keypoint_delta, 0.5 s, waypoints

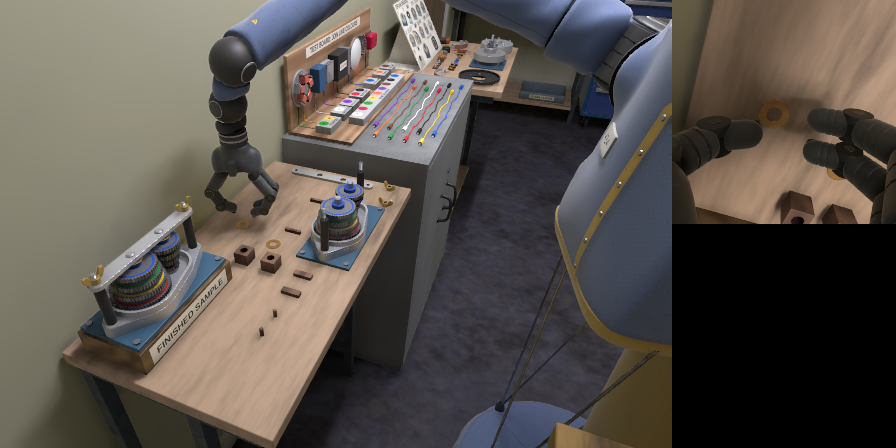R -216 616 912, 1 100 1, 100 -1 -6, 34, tips 0 -29 158, 15 28 160, -15 28 160. Base. Camera 656, 0 58 81, 100 0 0

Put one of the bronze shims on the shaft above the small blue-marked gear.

R491525499492499500501500501t500500500i500500500m500500500 B500500500
